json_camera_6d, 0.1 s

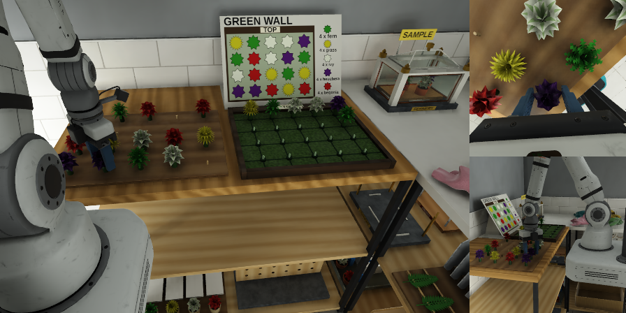R -323 9 712, -2 78 63, 79 40 -47, 52. Base. Camera 499, 2 -78 -62
{"arm": {"position": [-0.323, 0.009, 0.712], "rotation": [0.615, -0.485, 0.622, 0.788, 0.395, -0.472], "gripper": 0.052}, "base": [0.000, 0.000, 0.000]}

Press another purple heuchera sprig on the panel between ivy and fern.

{"arm": {"position": [-0.323, 0.009, 0.713], "rotation": [0.615, -0.485, 0.621, 0.788, 0.396, -0.471], "gripper": 0.040}, "base": [0.000, 0.000, 0.000]}
